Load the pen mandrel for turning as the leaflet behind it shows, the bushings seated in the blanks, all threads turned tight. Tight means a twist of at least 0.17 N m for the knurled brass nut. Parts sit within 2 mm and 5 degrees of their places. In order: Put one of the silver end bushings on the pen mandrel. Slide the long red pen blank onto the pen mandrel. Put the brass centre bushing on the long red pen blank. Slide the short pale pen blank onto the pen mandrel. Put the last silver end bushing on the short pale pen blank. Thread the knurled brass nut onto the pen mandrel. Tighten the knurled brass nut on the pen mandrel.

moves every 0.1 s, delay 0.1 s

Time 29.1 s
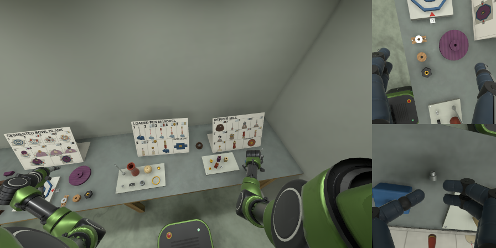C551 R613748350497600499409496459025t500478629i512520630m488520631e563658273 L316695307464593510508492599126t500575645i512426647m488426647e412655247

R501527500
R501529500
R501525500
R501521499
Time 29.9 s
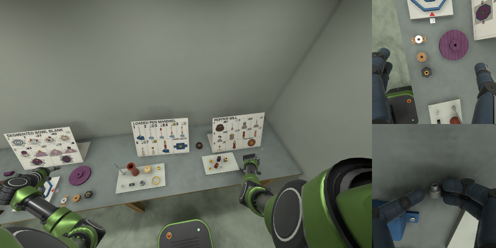C551 R614762351497600499409497459024t500479628i512520630m488520631e568655282 L316695307464593510508492599126t500575645i512426647m488426647e412655247

Rt500500501
Rt500503501i500496500m500496500
Ri500495500m500495500
Rt500504501m500495500
Rt500504501i500495500m500495500
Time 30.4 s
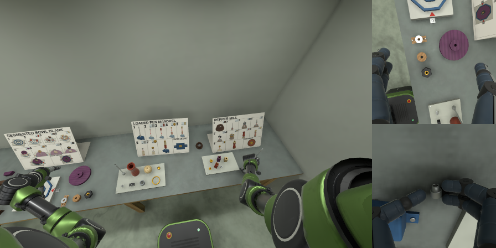C551 R614762351497600499409497459018t500481629i512517630m488517631e568654282 L316695307464593510508492599126t500575645i512426647m488426647e412655247

Rt500504501i500495500m500495500
Rt500504501i500495500m500495500
Rt500504501i500495500m500495500
Rt500499501i500501500m500495500
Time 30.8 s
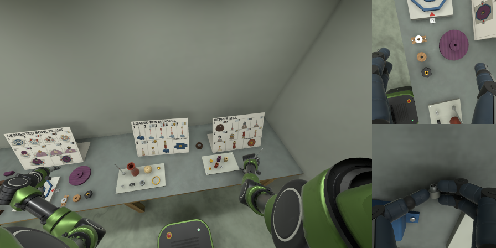C551 R614762351497600499409497459009t500486629i512513631m488511631e568655282 L316695307464593510508492599126t500575645i512426647m488426647e412655247

Rm500495500
Ri500501499m500495500
Rt500502500i500496499m500500499
Rt500504499i500495499m500500499
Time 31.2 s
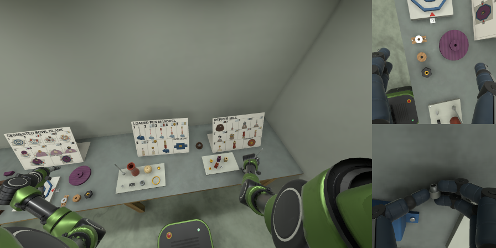C551 R614762351497600499409497459007t500486629i512514631m488506631e568655282 L316695307464593510508492599126t500575645i512426647m488426647e412655248

hold
Rm500500499
Ri500496498
hold
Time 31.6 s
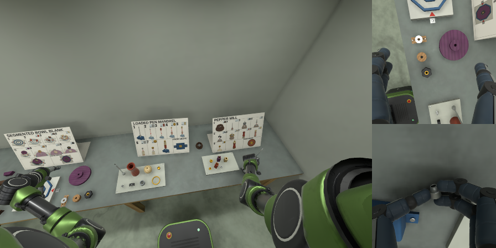C551 R614762351497600499409497459005t500487628i512512631m488506630e568655282 L316695307464593510508492599126t500575645i512426647m488426647e412655247

hold
R500498498
R500494498
R500490498
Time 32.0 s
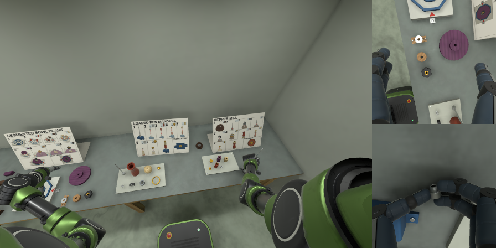C551 R614762351497600499409497459005t500487629i512512631m488506629e568655281 L316695307464593510508492599126t500575645i512426647m488426647e412655247

R500487499
R500483499
R500479499
R500475499t500501500i500497499m500501501
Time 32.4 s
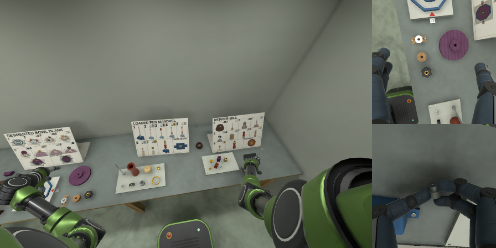C551 R614757350497600499409497459005t500487629i512512631m488506629e566656277 L316695307464593510508492599126t500575645i512426647m488426647e412655247

R500475499
R500482499
hold
hold
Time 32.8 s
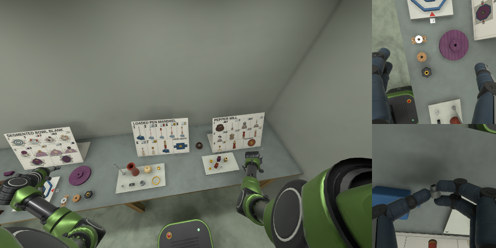C551 R614750351497600499409497459006t500487629i512512631m488507630e564658274 L316695307464593510508492599126t500575645i512426647m488426647e412655247

hold
hold
R501487499
R501474499
R501457499
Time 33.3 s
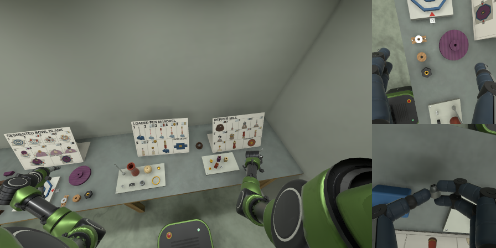C551 R614748350497600499409496459006t500487629i512512631m488507630e563658272 L316695307464593510508492599126t500575645i512426647m488426647e412655247

R501445499
R500436499
R500431499
R500430499t500502499
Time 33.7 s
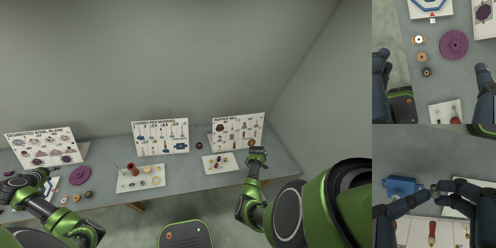C551 R614730351497600499409497459006t500487629i512512631m488507630e561660267 L316695307464593510508492599126t500575645i512426647m488426647e412655247

R500430500t500503498i500496498m500499499
R501436500
R501445500499501500500t500503498
R502461501501506500500
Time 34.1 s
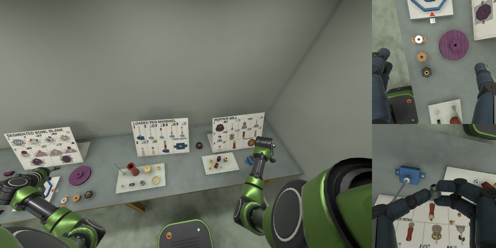C551 R614708351497600499409497459005t500487629i512512631m488507629e561660267 L316695307464593510508492599126t500575645i512426647m488426647e412655247

R503476501503512499500
R503488501504518499500
R502494500506521498500
R502497500506522499500
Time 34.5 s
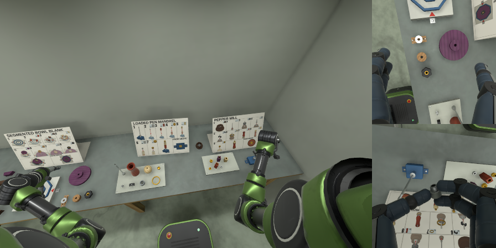C551 R614700351498600503404499472005t500488629i512512631m488506629e561659269 L316695307464593510508492599126t500575645i512426647m488426647e412655247

R501499499506522499500
R502499500507522500500
R501499500507522500500
R502499500507523501500
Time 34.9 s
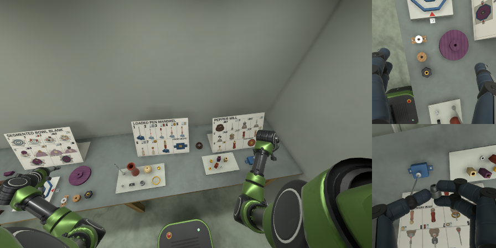C551 R615699352501599511400501497005t500488629i512512631m488506629e560659268 L316695307464593510508492599126t500575645i512426647m488426647e412655247

R502499500507523501500
R502499500508523502500
R502499500508523503500
R502499500509524504500
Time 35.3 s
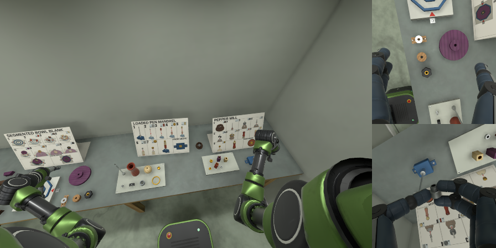C551 R615699352503598519403499523005t500488629i512512631m488506629e561659269 L316695307464593510508492599126t500575645i512426647m488426647e412655247

R502499500509525505500
R502499500510527506500
R503500500511529507500
R503500501513535510500
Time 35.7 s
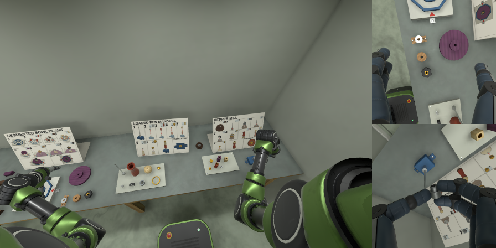C551 R616699353504596528414489550005t500488629i512512631m488506629e561659269 L316695307464593510508492599126t500575645i512426647m488426647e412655247

R504500501515542514500
R505500502517547518500
R505500502518549521500
R506500503518550524500
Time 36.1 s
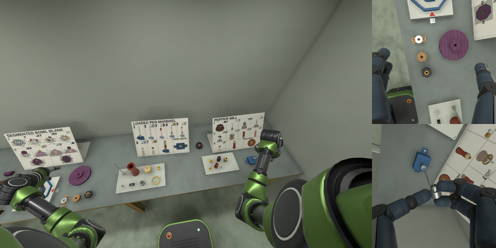C551 R617699354506590542449466579005t500488629i512512631m488506629e563659270 L316695307464593510508492599126t500575645i512426647m488426647e412655247

R505500503518549527500
R505500502519547529500
R505500502521546530500
R505500502522545531500
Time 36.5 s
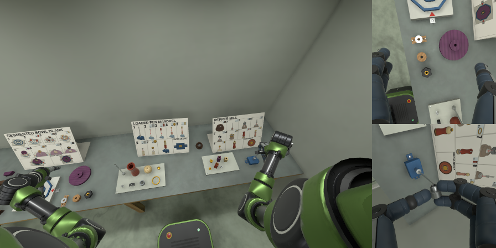C551 R618699356508582557510442581005t500488629i512512631m488506629e566659269 L316695307464593510508492599126t500575645i512426647m488426647e412655247

R505500502522545532500
R504500502521544534500
R504500503520544534500
R504500503518544534500
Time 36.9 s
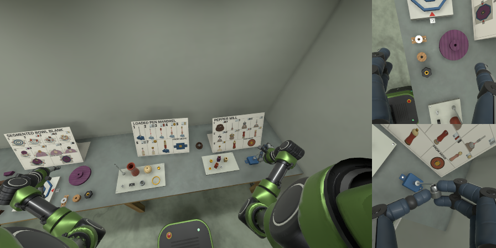C551 R620699357514570570566441546005t500488628i512512631m488506629e565660263 L316695307464593510508492599126t500575645i512426647m488426647e412655248

R504500504517545534500
R504500504516546535500
R504500505515546534500
R504500505514547533500
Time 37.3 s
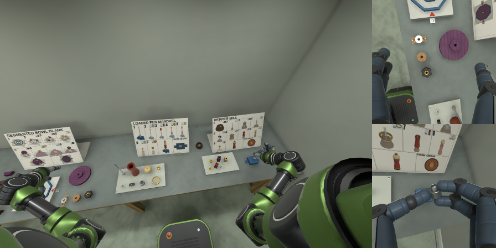C551 R621699359525564572595470493005t500488628i512512631m488506629e560661258 L316695307464593510508492599126t500575645i512426647m488426647e412655248

R505500507515544530500t500502500i500495497
R509500512524531514500
R514502517532517494500
R516504518536508479500
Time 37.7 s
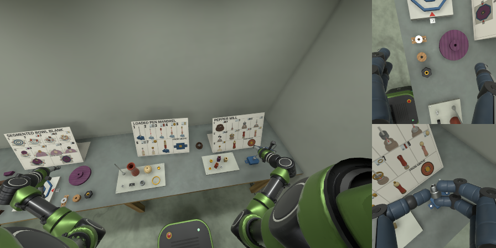C551 R624699363540558571586503449005t500487629i512512631m488506629e555661253 L316695307464593510508492599126t500575645i512426647m488426647e412655248

R517505517536504473500
R516505513532503475500
R514504510525502479500
R511502507517502486500
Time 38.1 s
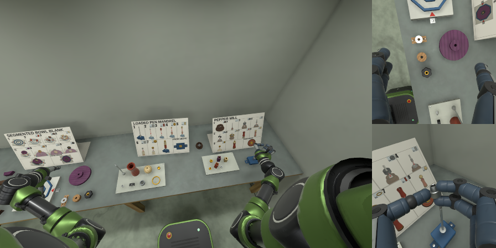C551 R629699369553515583584501446005t500487629i512512630m488506629e558661257 L316695307464593510508492599126t500575645i512426647m488426647e412655248

R506500504510501492500
hold
R500499499
hold
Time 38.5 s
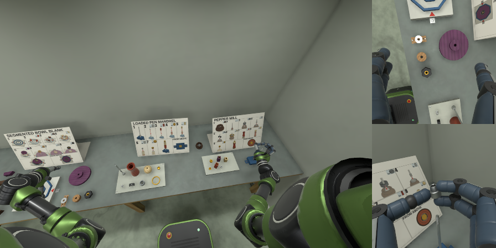C551 R631699371555500584584499445005t500487629i512512630m488506629e561661259 L316695307464593510508492599126t500575645i512426647m488426647e412655247

hold
R491499496492498505500
R480498492483496510500
R468496488473494515500t500503498i500496499m500499500
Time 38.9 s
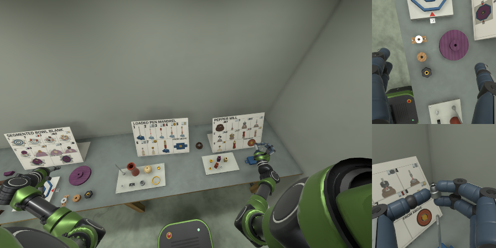C551 R629700370554505584584499446005t500487629i512512630m488506629e558661257 L316695307464593510508492599126t500575645i512426647m488426647e412655247

R462495485467494518500
R457497483460493520500
R452502481454492523500
R450509481448492524500
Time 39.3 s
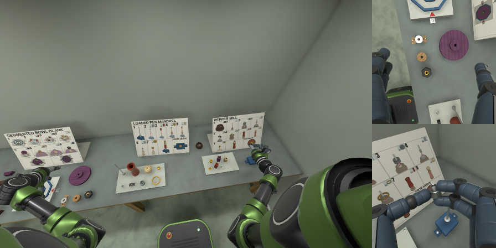C551 R616699367541546579589498454004t500488629i512512631m488506629e552662251 L316695307464593510508492599126t500575645i512426647m488426647e413655248

R450516481445492523500
R452521482443492521500
R454525484443491520500
R460531486451492517500
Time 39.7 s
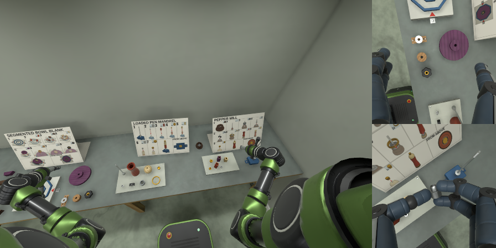C551 R598706360518590538594496465004t500488629i512512631m488506629e559661262 L316695307464593510508492599126t500575645i512426647m488426647e412655248

R470538490464494512500
R480546492479496508500
R490552495490498504500
R495557497
